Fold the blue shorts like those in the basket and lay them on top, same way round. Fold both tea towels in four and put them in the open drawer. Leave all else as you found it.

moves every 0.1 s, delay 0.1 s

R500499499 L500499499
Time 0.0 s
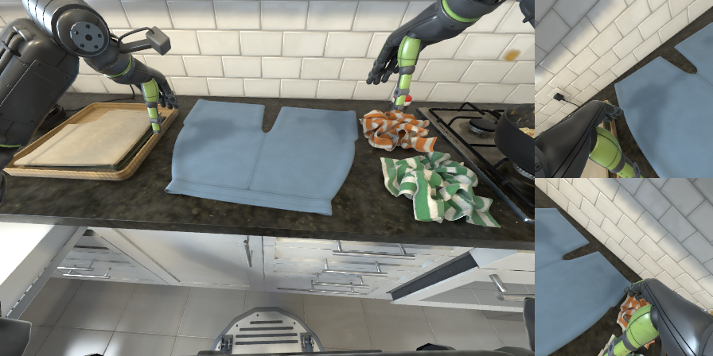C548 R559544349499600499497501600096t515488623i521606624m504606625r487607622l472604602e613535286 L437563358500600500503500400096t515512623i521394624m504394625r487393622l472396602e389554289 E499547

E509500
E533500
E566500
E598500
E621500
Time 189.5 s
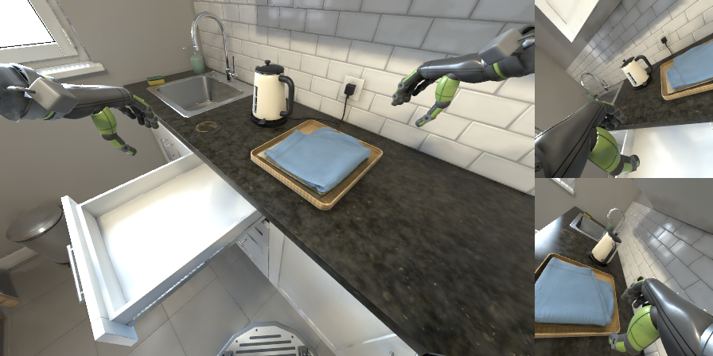C545 R580553353493598520469479593060t515510624i521584625m504584625r488585622l472587609e627552269 L433558336508596525473527407060t515491624i521416625m504416625r487415622l472413610e370554258 E497545

B492488480
L503498497500500501500 B488481469
B484474459
B480468451
R503500498 B477464443
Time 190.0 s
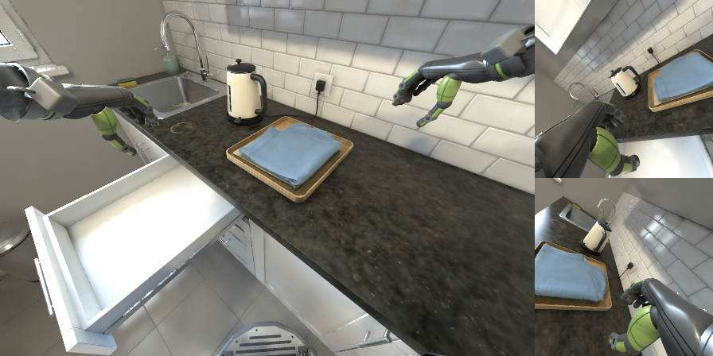C545 R581552352494598520469479593060t515510624i521584625m504584625r488585622l472587609e626552272 L434558336508596525473526407060t515491624i521416625m504416625r487415622l472413610e369553256 E497545

B474461437
B471457430
B469454427
R501499498500500500500 B468453424
B467452421
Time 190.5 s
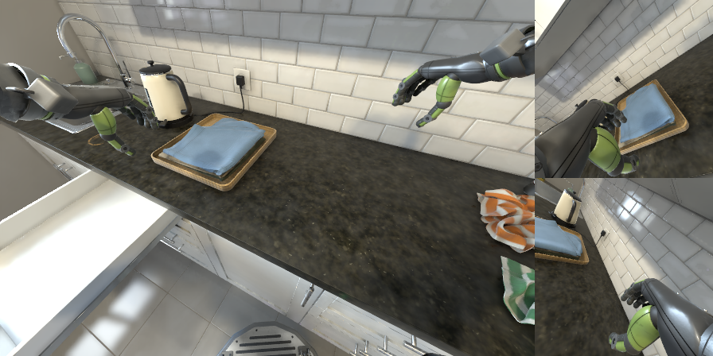C545 R580553352494598520469479593060t515510624i521584625m504584625r488585622l472587609e623552273 L433558336507597525473526407060t515491624i521416625m504416625r487415622l472413610e367554255 E497545

B467452421
B468453423
B469455427
B471458432
B474461437
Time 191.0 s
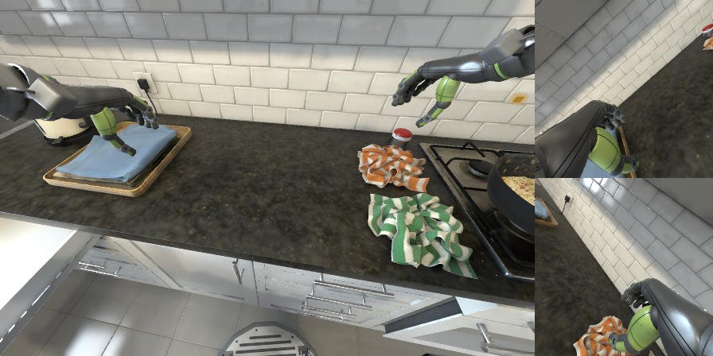C545 R580553352493598520469479593060t515510624i521584625m504584625r488585622l472587609e623552273 L433558336507597525473526407060t515491624i521416625m504416625r487415622l472413610e366554256 E497545

B477464443
B480469450
B484474459
B488481470
B492487479
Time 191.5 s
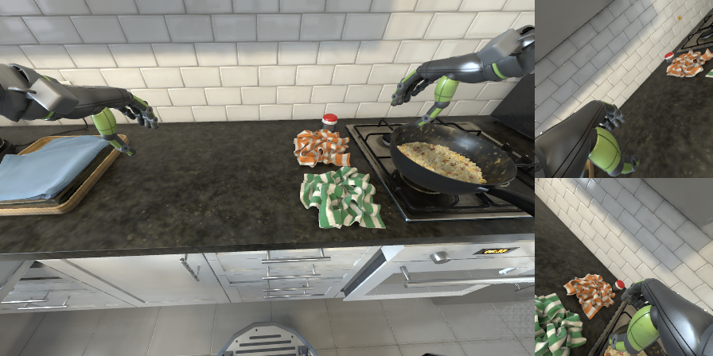C545 R580553353493598520469479593060t515510624i521584625m504584625r488585622l472587609e626552270 L433558336507597525473526407060t515491624i521416625m504416625r487415622l472413610e369554259 E497545

B496494489
hold
L498500501
hold
hold
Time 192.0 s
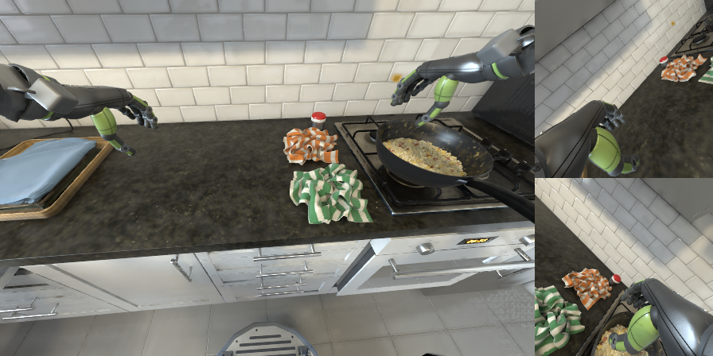C545 R580553353494598520469479593060t515510624i521584625m504584625r488585622l472587609e627552269 L433558336507597525473526407060t515491624i521416625m504416625r487415622l472413610e371554258 E497545

hold
hold
hold
hold
hold
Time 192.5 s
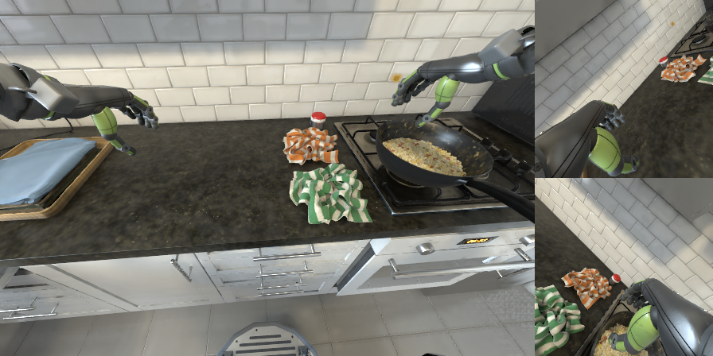C545 R580553353493598520469479593060t515510624i521584625m504584625r488585622l472587609e627552269 L433558336507597525473526407060t515491624i521416625m504416625r487415622l472413610e370554259 E497545

E490503
E467509
E441516
E428519
E438516
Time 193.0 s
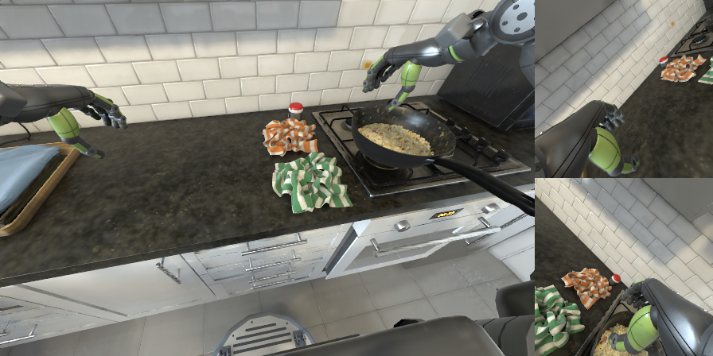C548 R560552364491598519455479587060t515510624i521584625m504584625r488585622l472587609e619551289 L418557325503597526487526404060t515491624i521416625m504416625r487415622l472413610e368553239 E488547

hold
hold
hold
hold
hold
hold
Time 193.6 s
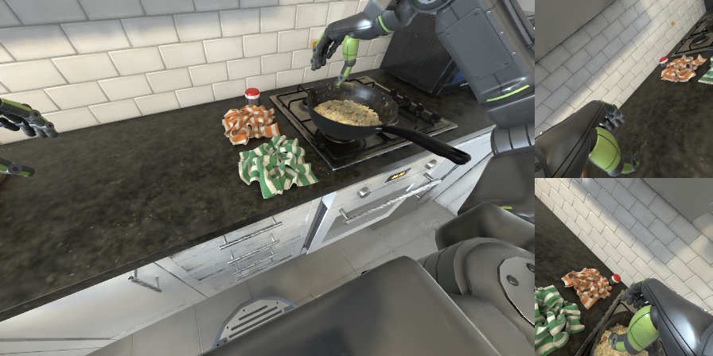C550 R536551373487598517441479578060t515510624i521584625m504584625r488585622l472587609e608551309 L403556310499597526504526404060t515491624i521416625m504416625r487415622l472413610e368552216 E478550

hold
B498498500
B490493500
B478485500
B467477500
B458470500
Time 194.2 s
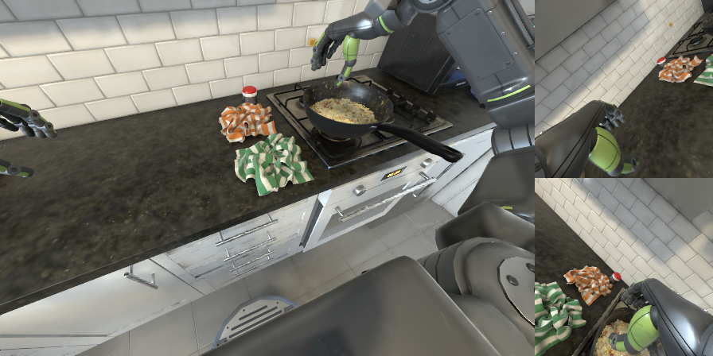C551 R537551372488598516440480578060t515510624i521584625m504584625r488585622l472587609e608550308 L403557309499597526504526403060t515491624i521416625m504416625r487415622l472413610e369552215 E478550

B453467501
B452466501
B455468500
B461472500
B470478500
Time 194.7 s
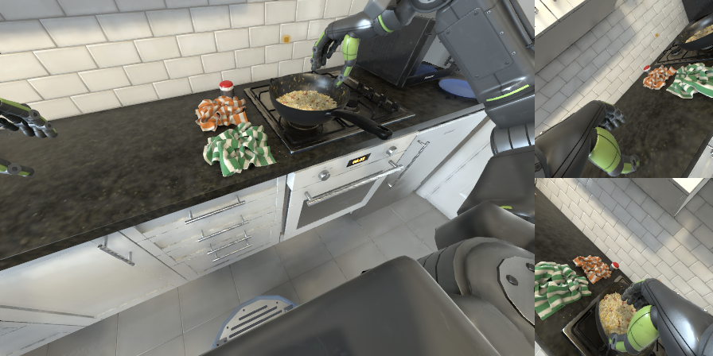C550 R536551373487598517441479578060t515510624i521584625m504584625r488585622l472587609e604551311 L402556310498596526504526404060t515491624i521416625m504416625r487415622l472413610e365552218 E478550

B480486500
B491494500
hold
hold
hold
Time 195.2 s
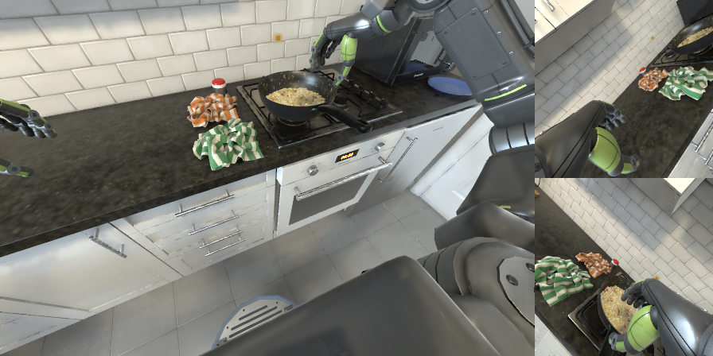C550 R535551373488598517441479578060t515510624i521584625m504584625r488585622l472587609e607551309 L402557310499597526504526404060t515491624i521416625m504416625r487415622l472413610e368552216 E478550

hold
hold
hold
hold
hold
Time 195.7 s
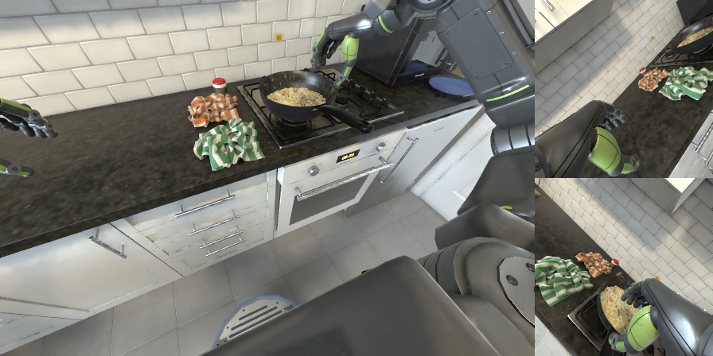C550 R536551373487598517441479578060t515510624i521584625m504584625r488585622l472587609e607551309 L403556310499596526504526404060t515491624i521416625m504416625r487415622l472413610e368552216 E478550

hold
E501500
E515493
E539482
E561471
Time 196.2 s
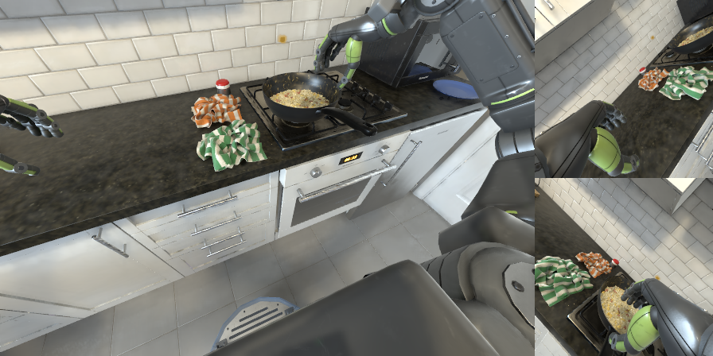C549 R544552370488598517445479581060t515510624i521584625m504584625r488585622l472587609e612551302 L407557315500597526498526403060t515491624i521416625m504416625r487415622l472413610e368552224 E481548

E565470
E547478
hold
hold
hold
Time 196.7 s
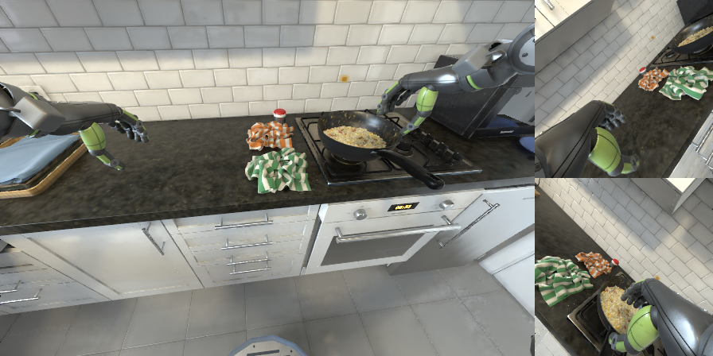C543 R575554355493598520465479591060t515510624i521584625m504584625r488585622l472587609e625553274 L429559333506597525476526406060t515491624i521416625m504416625r487415622l472413610e370555253 E495542

hold
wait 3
Re501496497
Re502491494
Re502488493
Re502490493
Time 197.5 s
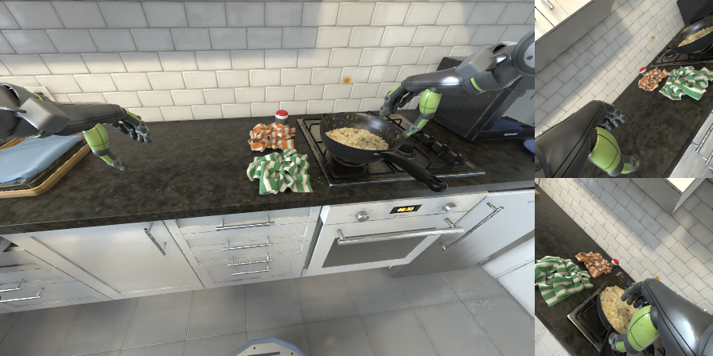C542 R576554355493598520466479592060t515510624i521584625m504584625r488585622l472587609e626551272 L430559333506597525476526407060t515491624i521416625m504416625r487415622l472413610e370555254 E495542

Re501489494
Re501489494
R500498499e501489494
Re501491494
Re500490495
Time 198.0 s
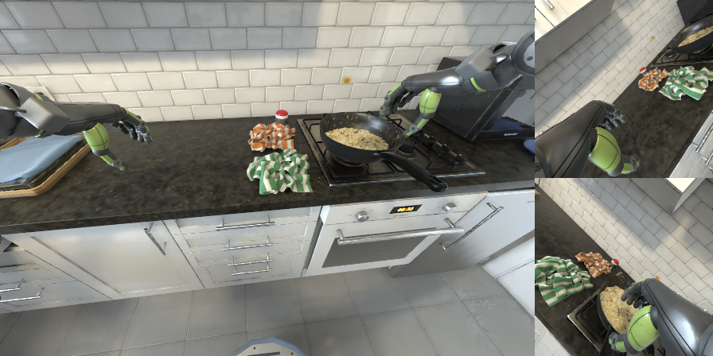C542 R576554355493598519466479592060t515510624i521584625m504584625r488585622l472587609e627546268 L430559334506597525476526407060t515491624i521416625m504416625r487415622l472413610e370555254 E495542

Re500490494
Re500489494
Re500490494
Re499489495
Re499488494
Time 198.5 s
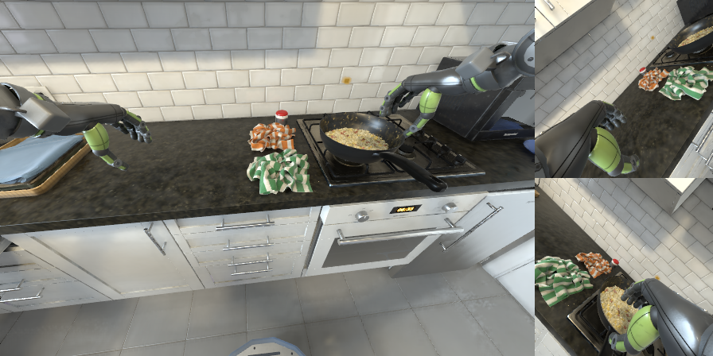C542 R576554355492598520466479592060t515510624i521584625m504584625r488585622l472587609e627540265 L430559334506597525476526407060t515491624i521416625m504416625r487415622l472413610e370555254 E495542

Re499487493
Re498486493
Re497486494
Re497485493
Re496484493
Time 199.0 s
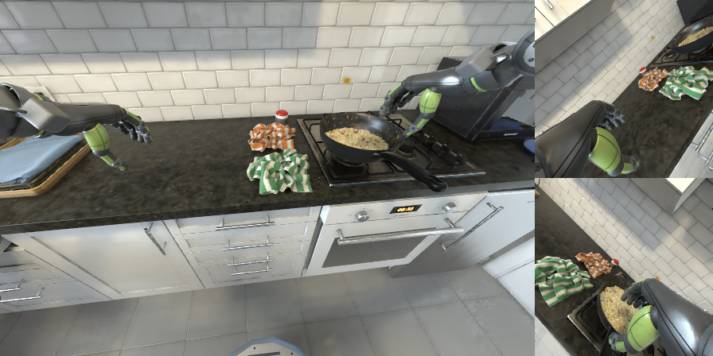C542 R576554355492598519466479592060t515510624i521584625m504584625r488585622l472587609e626533262 L430559333506597525476526407060t515491624i521416625m504416625r487415622l472413610e370555254 E495542

R500498498
hold
hold
R498500499t500503500i500499500m500499500r500499500l500499500 L502499500t500498500i500501500m500501500r500501500
R488501499500498499500t500512500i500488500m500488500r500488500l500488500 L510501502499501500500t500494500i500505500m500505500r500505500l500504500
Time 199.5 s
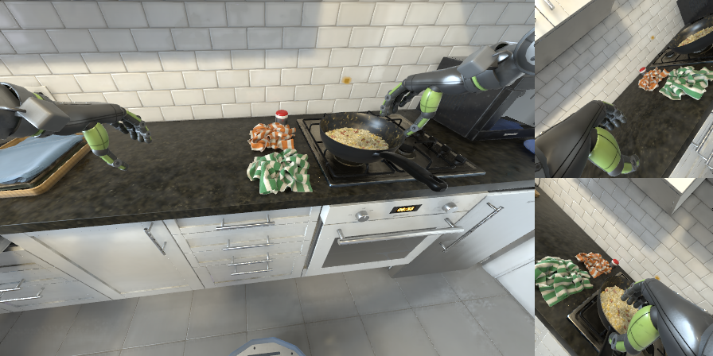C542 R576554355492598519466479592060t515510624i521584625m504584625r488585622l472587609e625529260 L430559334506597525476526407060t515491624i521416625m504416625r487415622l472413610e370555254 E495542

R477502498499495498500t500503500i500496500m500495500r500494500l500494500e495495511 L518504505498503501500
R472504498498494499500t501510500i500496500r500495500l500495500e494498515 L523505508497504501500t500495500i500505500m500505500r500505500
R471506499497494499500t500503500i500496500m500496500r500496500l500497500e494501517 L525506509497504501500t500496500i500505500m500505500r500505500l500503499
R469507498497493499500m500495500e493501519 L527507509497503501500t500498500i500502500m500500501l500505500
R469508498498493499500t500501500m500495500l500497500e493501519 L528508509497504501500t500488498i500506499m500503499
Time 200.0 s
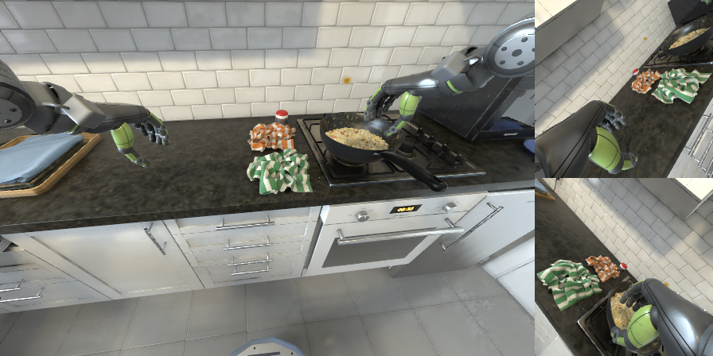C542 R564556354493598516458483589042t515520624i521576626m504578625r488576622l472578610e623527265 L440562337506598521471522407046t515484624i521422625m504423625r487422622l472418609e374554264 E495542

R469510498498492499500t501509499i500495499 L530509509497505501500t500496500i500503500m500501500
R469512499498492499500t502520496i500489498m500496499 L531511510496505502500t501489498i500507499m500505499
R470513500497491499500t500502500i500498500m500499500 L533513511496505502500t500505501i500498501m500500501
R474515501497491498500t499492501i500504500 L534514512496505501500
R477517502497492498500i500507501 L534515512496504501500
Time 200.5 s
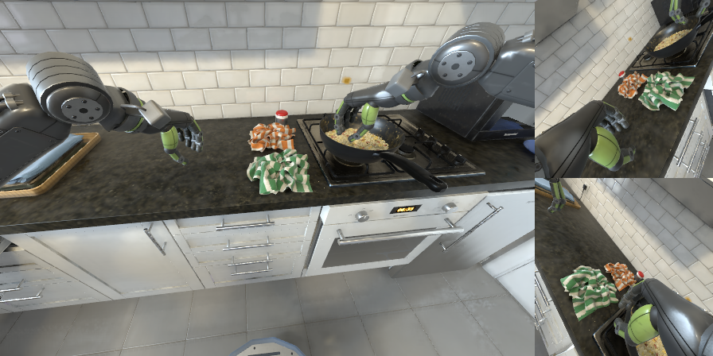C543 R547563354494599510445488582020t516533622i521566624m504571625r488573622l472575610e617526276 L456568343505599513462514408032t516475623i521429625m504426625r487424622l472422610e384555279 E495542

R480518502498492499500m500501500 L534515512497503501500i500499500
R483520503498492499500 L533516511498502501500
R484522503498493498500e489501515 L532518511498502501500
R486524504499494498500e489502514 L530518511498502501500e524503518
R487525504499494499500e491505514 L528518510498501501500
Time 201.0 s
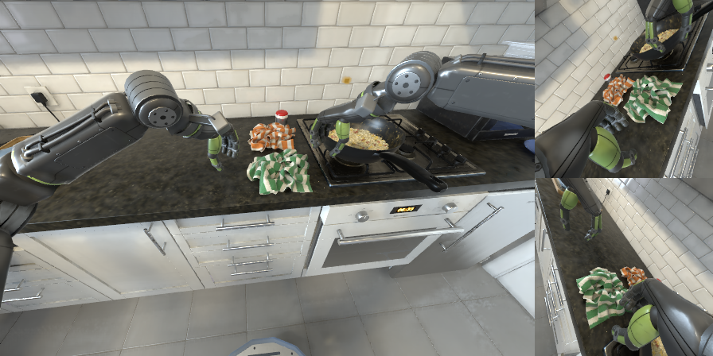C543 R536575356497600504432495573036t515521624i521573625m504572625r488573622l472575610e609526286 L477579350503600506456506410042t515482624i521425626m504425626r487424622l472422610e400557294 E495542

R489525503499494499500 L526518509498501501500
R491524504499494499500 L524518508498501501500
R493524504499495499500 L521517507
R494523504499495499500 L520516507499501500500
R496522504499496498500 L518515507499501501500
